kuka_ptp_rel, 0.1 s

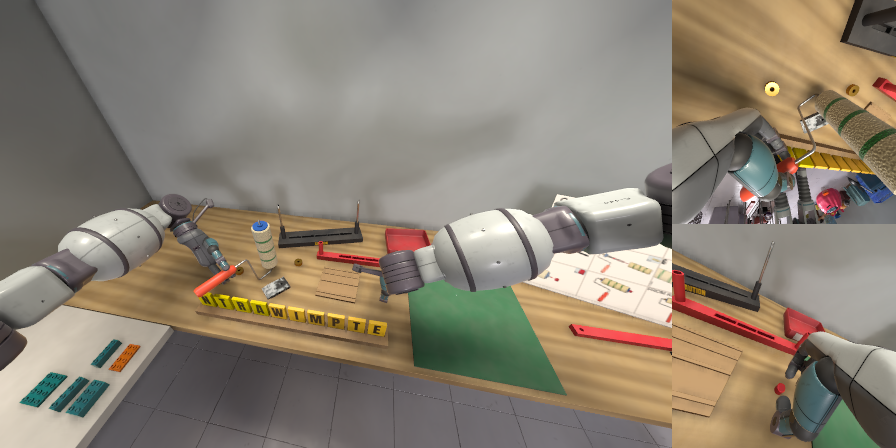R joints 118 50 -127 124 -144 77 -57, 619 -230 840, 2 3 -100, 85 -52 0, 19, tips 24 31 133, 25 86 135, 9 54 93. L joints 87 43 -69 62 115 -108 63, 682 257 926, -75 -66 -6, -5 -4 100, 21, tips 22 -36 153, 29 -77 154, 7 -78 154. Torso joints 475. Base. Camera 204 -12 1449, 78 -10 -62, -13 -99 0

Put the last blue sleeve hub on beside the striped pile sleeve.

R: PTP_REL {A1 -0.36, A2 0.11, A3 -0.14, A4 -0.16, A5 -0.49, A6 -0.23, A7 0.14}
L: PTP_REL {A1 0.00, A2 0.06, A3 0.01, A4 0.21, A5 0.02, A6 0.06, A7 0.14}
L: GRIP(5.6)
